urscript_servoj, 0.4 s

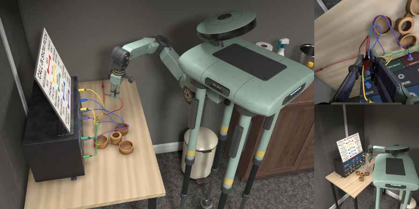R joints 14 105 -66 117 -74 101 -105, 516 306 195, 14 8 -99, -54 84 -1, 13. Torso joints 611. Base. Camera -558 1023 1154, 57 -54 -62, -67 -74 3
servoj([0.2440, 1.8412, -1.1491, 2.0424, -1.2890, 1.7706, -1.8328])
rq_move(228)
set_torso([0.611])
set_base([0.000, 0.000, 0.0000])

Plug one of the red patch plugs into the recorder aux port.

servoj([-0.0347, 1.8239, -1.2232, 1.9479, -1.3452, 1.7241, -2.0226])
rq_move(255)
